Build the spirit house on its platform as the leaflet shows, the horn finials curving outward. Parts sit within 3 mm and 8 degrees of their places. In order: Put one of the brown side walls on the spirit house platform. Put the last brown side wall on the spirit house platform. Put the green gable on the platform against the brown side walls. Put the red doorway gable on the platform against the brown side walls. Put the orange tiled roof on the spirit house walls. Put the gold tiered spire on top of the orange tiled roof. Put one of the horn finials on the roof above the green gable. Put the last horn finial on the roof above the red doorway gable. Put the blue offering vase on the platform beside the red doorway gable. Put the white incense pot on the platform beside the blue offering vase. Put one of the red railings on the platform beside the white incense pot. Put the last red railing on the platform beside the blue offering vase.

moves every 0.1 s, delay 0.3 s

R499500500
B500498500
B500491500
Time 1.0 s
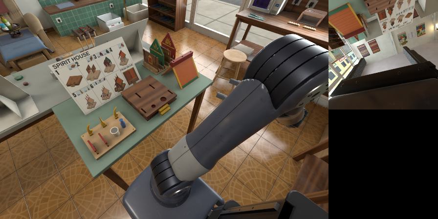C552 R561603359425507566434493425110e551540298

B500482500
B500472500
B499464500
B499457500
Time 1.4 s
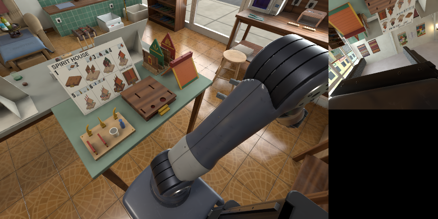C552 R561603359425507566434493425110e550540298

B499450500
B499444500
B499439500
B500435500
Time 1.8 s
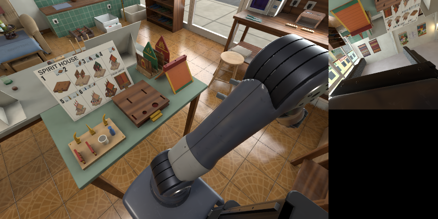C552 R561603359425507566434493425110e551540298

B500433501
B499432501
B499430500
B499432500
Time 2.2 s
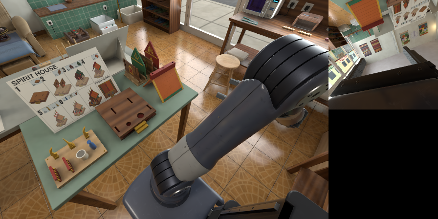C552 R561604359425507566434493425110e551540298

B499435500
B499438500
B499443500
B499448500
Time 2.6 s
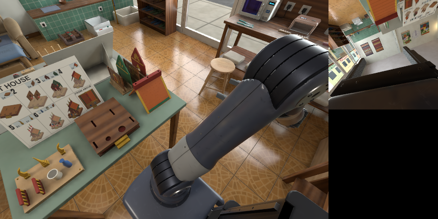C552 R561604359425507566434493425110e551540298

B499456500
B500462500
B500470500
B500479500
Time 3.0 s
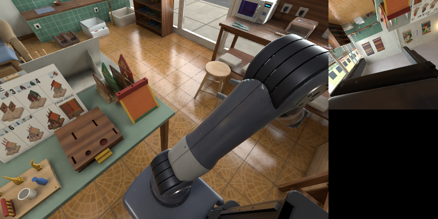C552 R561604359425507566434493425110e550540298

B500489500
hold
hold
hold
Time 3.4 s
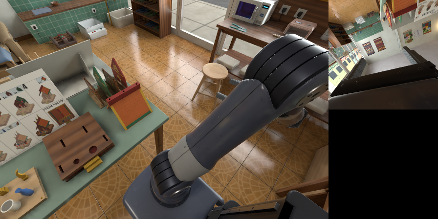C552 R561604359425507566434493425110e550540298

hold
R498499500499498498500
R495499500499496495500
R489499502498493492500
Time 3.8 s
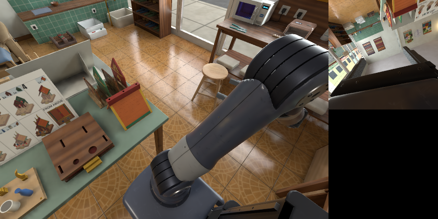C552 R561604359425507566434493425110e551540298

R483500505498490489491
R477501507498489488500
R472502509499488487488
R468503510499488486500
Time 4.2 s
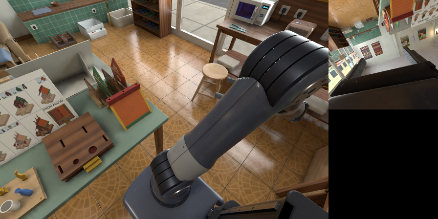C552 R558603360421515559440497420110e548538299

R466504511500488486493
R466504510501487487500
R466504511501487487494
R466505511502488487500
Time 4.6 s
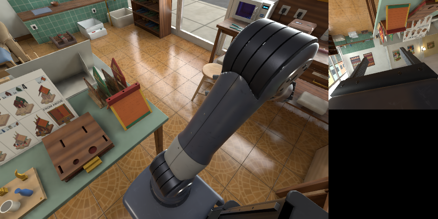C552 R544605364416535542458507410087e537534301

R464505511503487487495
R465505510503487487500
R465505510504487487494
R466505509505488488500
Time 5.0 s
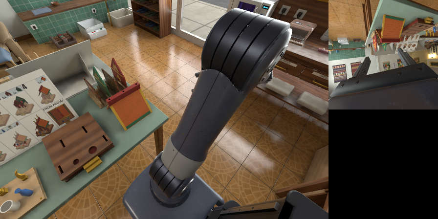C552 R528607369418550527479516404076e528532303

R466505509505488489495
R466505509505487489500
R467505509506487489495
R466505509506487489500
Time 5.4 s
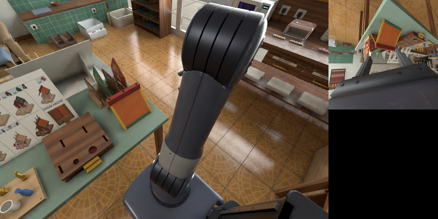C552 R513609374425564515502525403065e520530302

R467505508506487490495
R467505508507487490500
R467505509508486490495
R467505509508486491500
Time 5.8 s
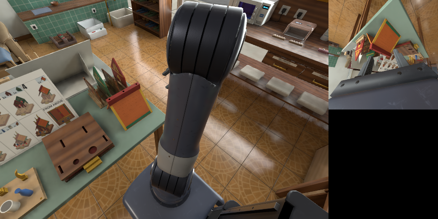C552 R498612377434575506526531408055e514529302

R468505508508486491496
R468505507508486491500
R469504507508487492495
R468505507509486493500
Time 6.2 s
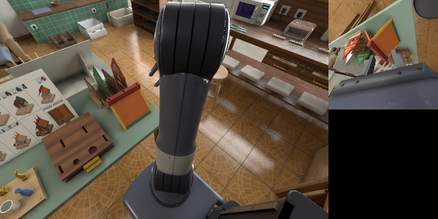C552 R483614381445584503550535421046e509529304

R469505507509486493495
R468505507509486492500
R469504506509486493500
R470504506509486494500
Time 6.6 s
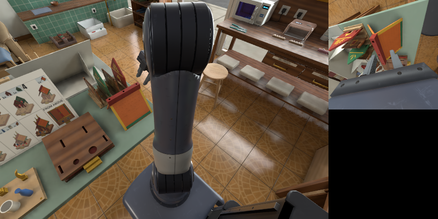C552 R469617384455589503570537438036e504530306

R471505506509486494500
R471505505510486494500
R470505505510485494500
R471504505510486495500
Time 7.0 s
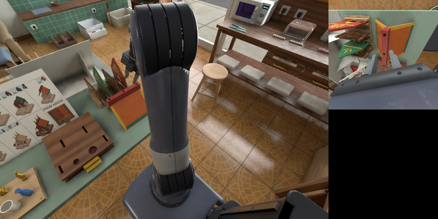C552 R456619387464593507584536460036e499531309

R472505505510486495500
R472505504510486496500
R471505504510485496500
R472504504510485496500
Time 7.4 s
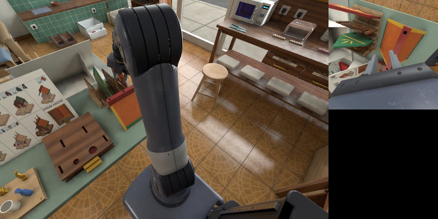C552 R443621389470594514594532485036e493533311

R473505504510486496500
R474505503511486497500
R475505503511485497500
R475506503511485497500
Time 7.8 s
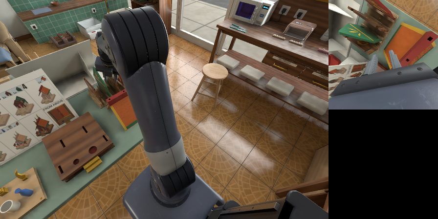C552 R430624391473594522596526511036e487535313

R476505502510486498500
R477505502510485498500
R479506502510485498500
R480507502511485499500
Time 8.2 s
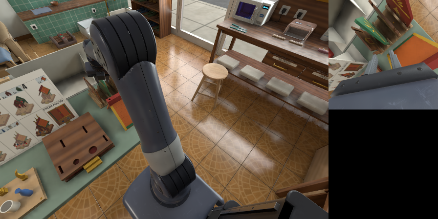C552 R418626392471591531592517536036e482537314

R481507502511485499500
R485507502510487499500
R490507502508489499500
R494505501506492500500
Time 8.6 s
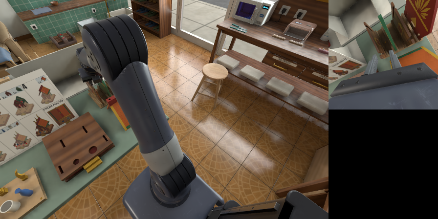C552 R409629393465586538581507558036e478538315

R497503501504494500500
R499501500502497500500
hold
hold
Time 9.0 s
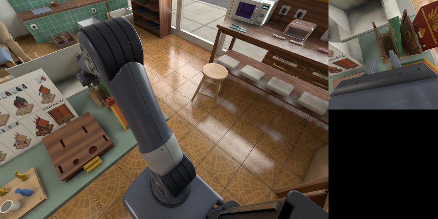C552 R406632394461582541573500568036e476540316

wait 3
R502499500
hold
hold
R501499499
hold
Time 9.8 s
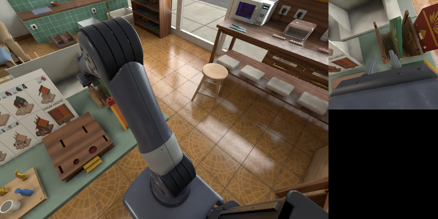C552 R406632394461582541573500569036e476540316

R500500500
R496505503
R492512505500500501496
R488518508
R486520509500500501493
R487519509
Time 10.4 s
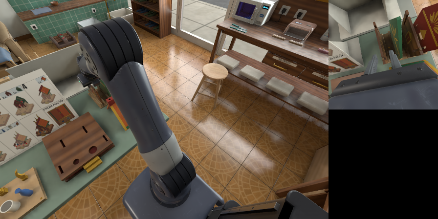C552 R404634395461582541573500569036e474541318

R490518509500499500494
R493514508
R495511505
R497506502
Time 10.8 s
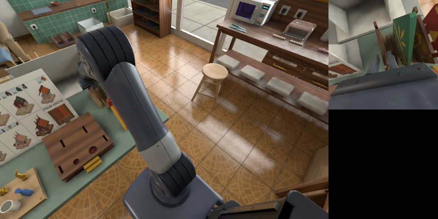C552 R399643399460582541572501569021e468548324

hold
R501498500
R501498500501500501481
R501499500
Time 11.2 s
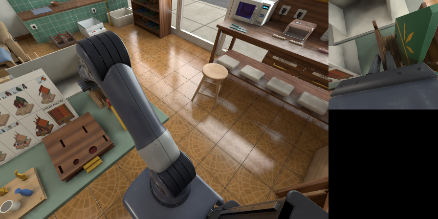C552 R396647401460582541572501569019e466550326

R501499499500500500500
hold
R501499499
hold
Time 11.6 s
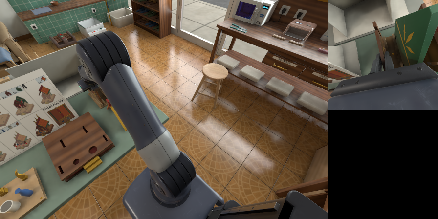C552 R396647401459581542572501569008e466550326

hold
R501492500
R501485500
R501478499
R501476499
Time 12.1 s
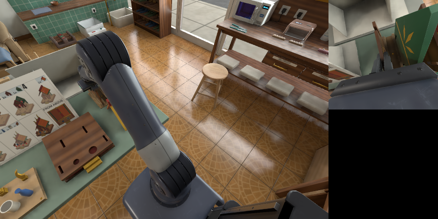C552 R396647401460582541572501569008e467550326

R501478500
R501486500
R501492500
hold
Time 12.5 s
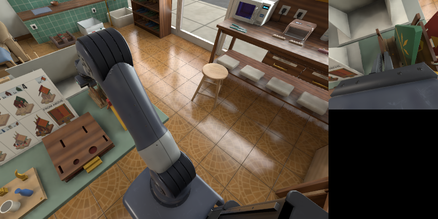C552 R396637401459581541572501569007e469546323

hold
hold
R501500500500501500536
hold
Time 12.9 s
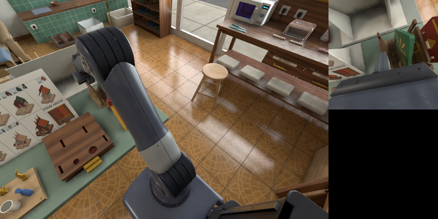C552 R396635401459582541572501569000e470546322

R500499499
hold
hold
hold
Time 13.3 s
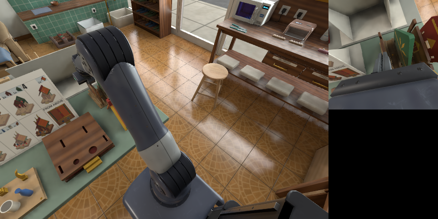C552 R396635401460582542573501569011e470546322

hold
hold
hold
hold
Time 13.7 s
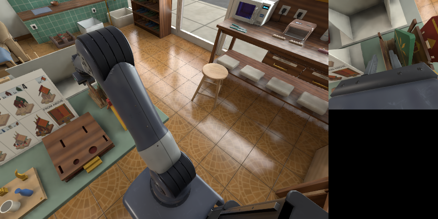C552 R396635401460582542573501569036e470546322

R505507497
R507515494500499500490
R506520495
R503522498500500500485
R499519502
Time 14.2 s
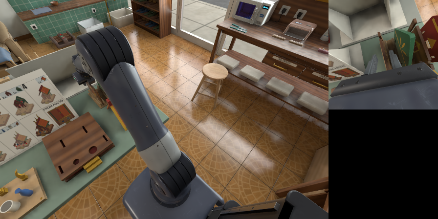C552 R397637400460582541572501569036e470546323

R497514504
R498507503
hold
hold
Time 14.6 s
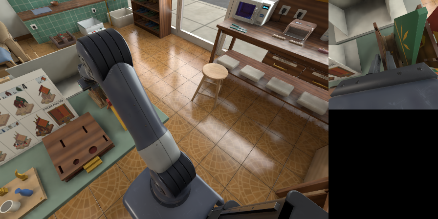C552 R398646400460582541572501569019e467549326

R501498499500500500481
hold
R500499500
hold
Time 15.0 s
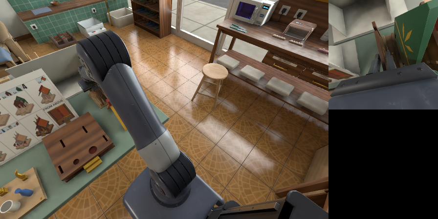C552 R397647401460582541572501569017e467550326

hold
hold
R501492499
R501485499
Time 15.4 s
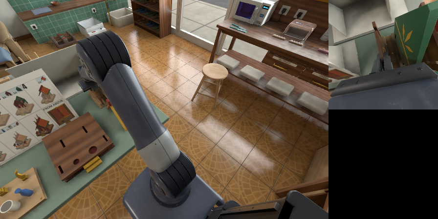C552 R397647401460582541572501569008e467550326

R501478500
R501475500
R501478500
R501484500
R501492500
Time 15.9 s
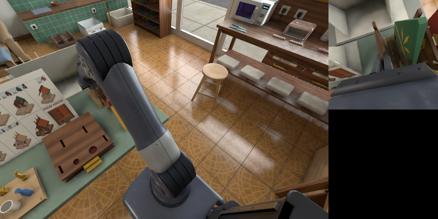C552 R397640401460582541572501569008e469547323

hold
hold
R502495492
R504491484
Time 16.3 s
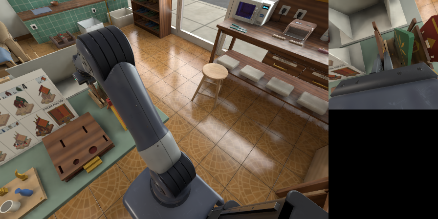C552 R397635401460582541572501569008e470546322

R506489473
R506491463
R505492456
R504492451
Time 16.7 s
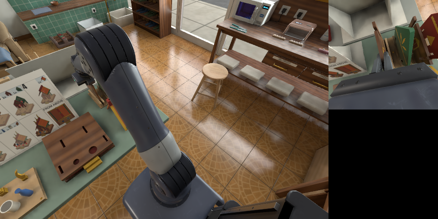C552 R398632394460582541572501569008e472542317

R502493449
R500494449
R497495451
R494496450
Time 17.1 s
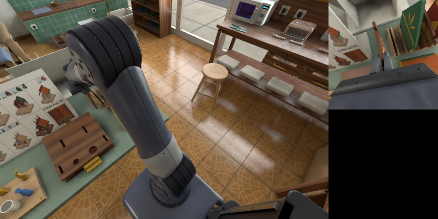C552 R400629373460582541572501569008e478535305

R491497451
R488497450
R485499452
R483501454
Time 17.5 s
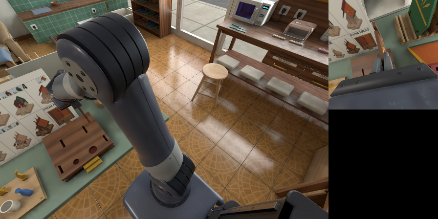C552 R397628352460582541572501569008e481531295

R481504458
R480505464
R482508472
R484511479
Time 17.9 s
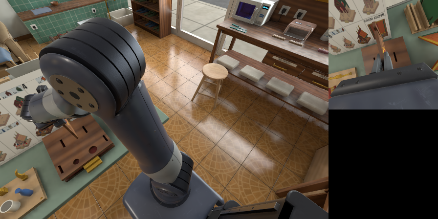C552 R389628331460582541572501569008e479531289

R490512488
R495511495
R499506498
hold
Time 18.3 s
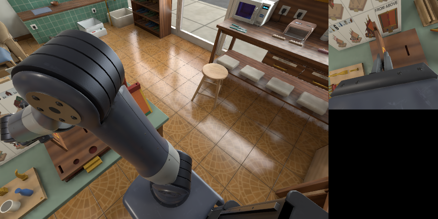C552 R383633322460582541572501569008e472534287

R501499500
hold
hold
hold
